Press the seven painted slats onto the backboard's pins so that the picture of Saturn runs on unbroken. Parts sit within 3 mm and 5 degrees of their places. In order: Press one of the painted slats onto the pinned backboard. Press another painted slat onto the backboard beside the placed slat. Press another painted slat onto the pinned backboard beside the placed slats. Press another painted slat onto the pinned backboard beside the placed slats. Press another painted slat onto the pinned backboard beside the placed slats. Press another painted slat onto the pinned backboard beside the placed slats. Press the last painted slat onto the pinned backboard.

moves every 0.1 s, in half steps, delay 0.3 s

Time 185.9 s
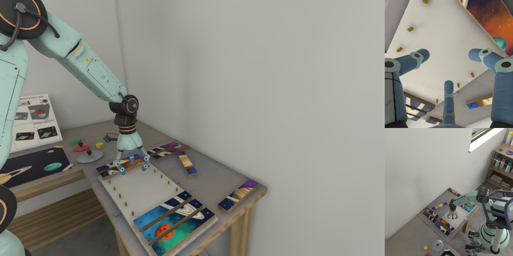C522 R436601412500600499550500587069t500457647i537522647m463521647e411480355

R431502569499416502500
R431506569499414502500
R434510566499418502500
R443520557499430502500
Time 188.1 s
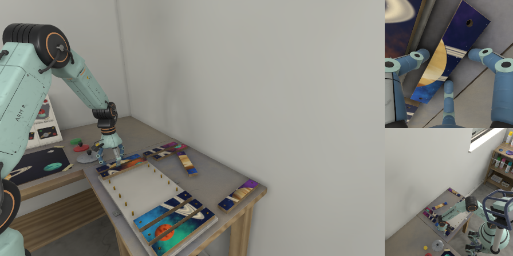C522 R407616440501600499433501575069t500458647i537522647m463521647e404494378

Rt500505500i495497500m505498500
Rt500505500i495497500m505498500
Rt500499500i495497500m500499500
Rt500499500i495497500
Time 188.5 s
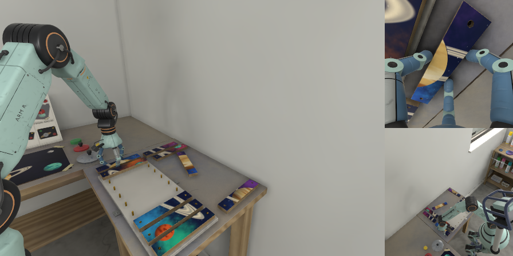C522 R407616440501600499433501575057t500464647i532518647m468518647e404494378

Ri495496500
Rt500502499i499499499m501499499
Rt500506499i495497498m506497499
Rt500509497i492494496m510494497
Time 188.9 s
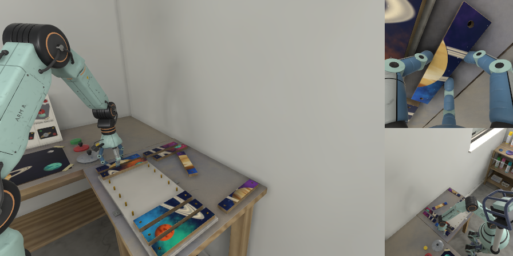C522 R407616440501600499433501575054t500463647i528517647m470518647e404494378

Rt500511497i489492496m511493496
Ri491492497m508493497
R500498500t500511497i495493498m504493498
R500484500i498493498m501493499
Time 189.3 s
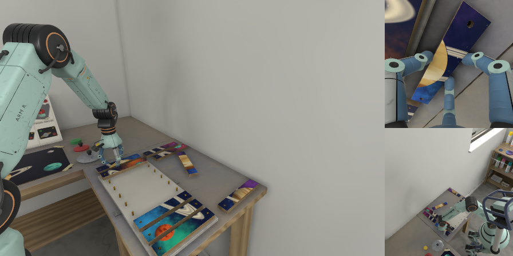C522 R407616440501600499434501575045t500464646i523516645m476516645e404494378

R501466498500504500500i499492499
R510444489500516500500
R525428477500532500500m501492499
R544442459502558501500
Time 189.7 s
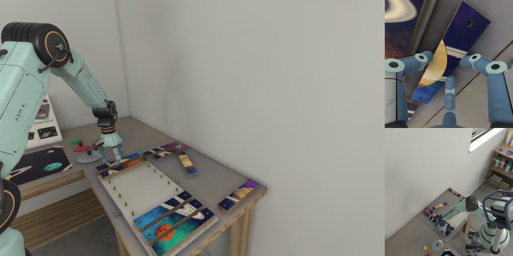C522 R407613440501600499434501575043t500464646i521515645m477516645e404492376

R559466444502580501500i500491498
R565486436500590500500
R565496436500592500500m500492499
R565498436500592500500
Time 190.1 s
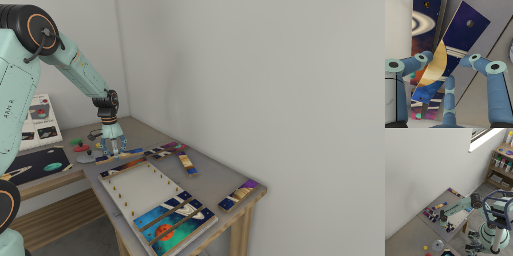C522 R416601432500600500470500595043t500464646i521515645m477515645e406484365

R567498437500592500500i501492499m499492499
R566500439498590499500
R567500437498592499500
R565500436501592498500
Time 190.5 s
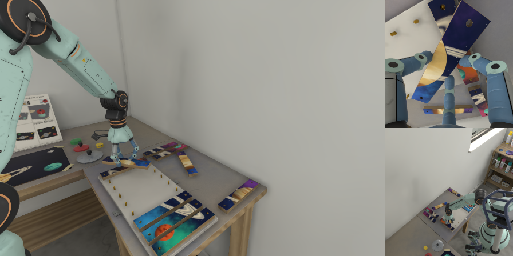C522 R430600418499600501537500593044t500463647i521514645m477515645e409480356

R565500436501590498500
R567500437498592499500
R567500435497592501500
R565498436500590500500
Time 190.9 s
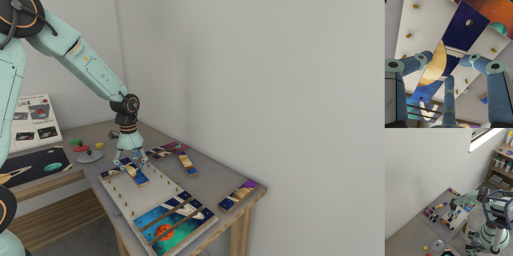C522 R444600404500600501588499548044t500463647i521514645m477514645e412478350

R565500436500592500500
R564502438498590499500
R566508439498588499500
R557516448498576499500
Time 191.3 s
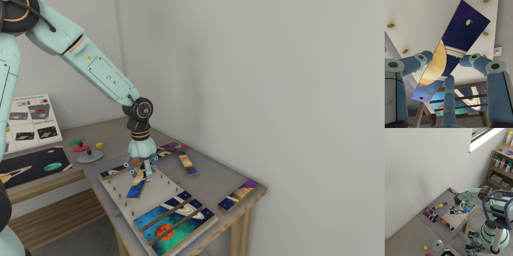C522 R458600391499600502598501480044t500463647i521514645m477514645e415477347

R543522457497562501500
R527524473498538499500
R513522486498518499500
R504514495500506500500
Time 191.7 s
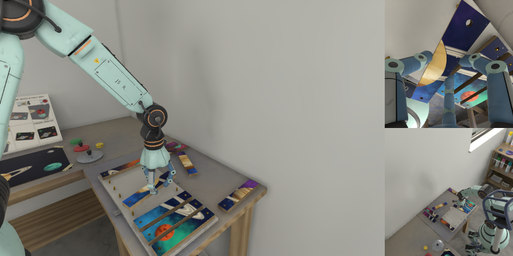C522 R470604379499600501572502430044t500463647i521514645m477514645e420479346

hold
hold
hold
R501502503498500499500
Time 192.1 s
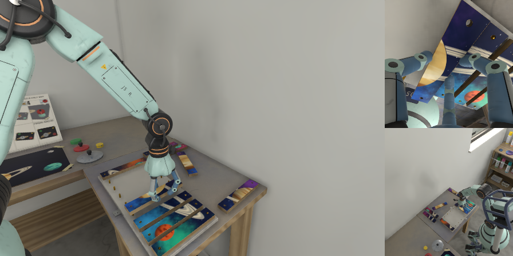C522 R472607377499600501565502424044t500463647i521514645m477514645e423480347

R502506505495500497500
R502508505495500497500
R501510503
R499512502
R500512500
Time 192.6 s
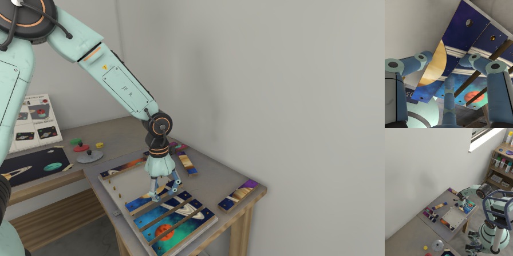C522 R473608378500600499565499424044t500463647i521514645m477514645e424481348

R500510500
R500510500
R500512500
R500512500
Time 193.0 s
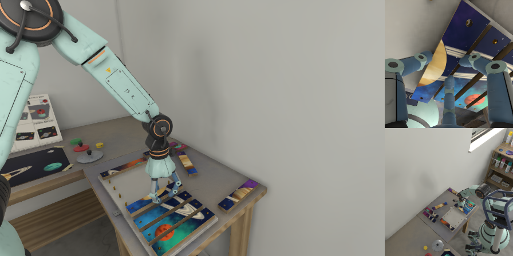C522 R473610378500600498565498424044t500463647i521514645m477514645e425482350

R500510500
R500510500
R500510500
R500510500
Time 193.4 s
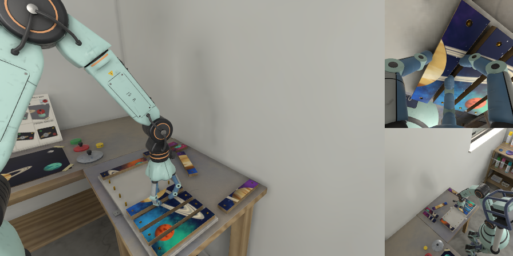C522 R473612378500600498565498424044t500463647i521514645m477514645e426483351

hold
hold
R500508500t500508498i500497500m500496500
Rt500501500i500499500m500499500
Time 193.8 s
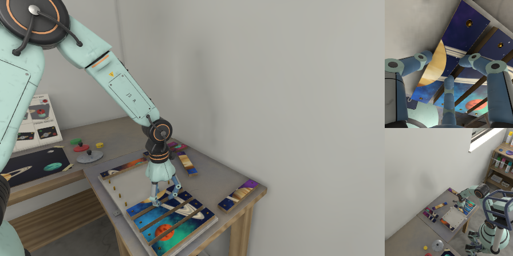C522 R473613378501600498565498424043t500463647i521514645m477514645e426483351

R499506502t500498500i502501500m498501500
R496504503t500496500i504502500m496502500
R496498503t500492500i512506501m489505501
R498486504t500494500i517507502m485506502
R499466506t500499500i520507502m483507502
R502450514500494500500i516506501m486505501
